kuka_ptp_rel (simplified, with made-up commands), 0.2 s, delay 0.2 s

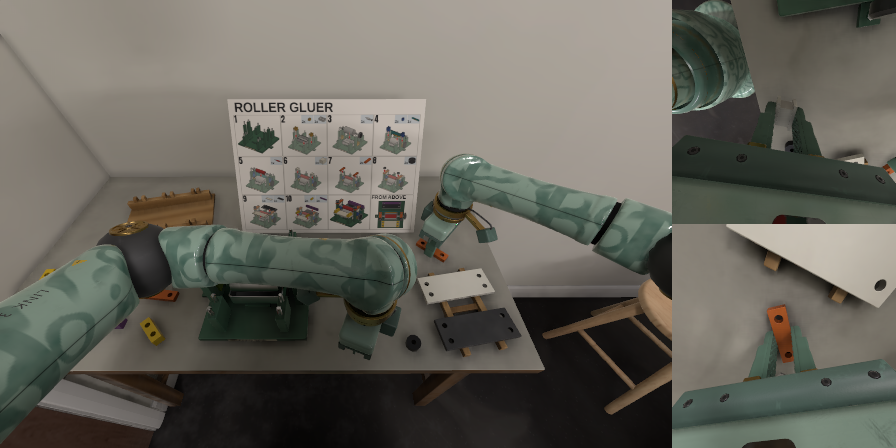R joints 77 36 -83 80 102 -96 26, 551 -224 14, 0 1 -100, -73 68 0, 19. L joints 74 6 -89 107 104 -118 29, 338 -45 54, 1 0 -100, 93 -36 0, 21. Torso joints 283. Base. Head 0 49. Camera 167 -1 535, 66 0 -75, 0 -100 0

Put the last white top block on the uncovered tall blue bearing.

R: PTP_REL {A1 0.08, A2 0.06, A3 0.00, A4 0.13, A5 0.07, A6 -0.08, A7 0.09}
R: GRIP(0.0)
L: PTP_REL {A1 8.32, A2 6.56, A3 0.87, A4 4.40, A5 7.35, A6 2.33, A7 14.28}
L: GRIP(0.0)
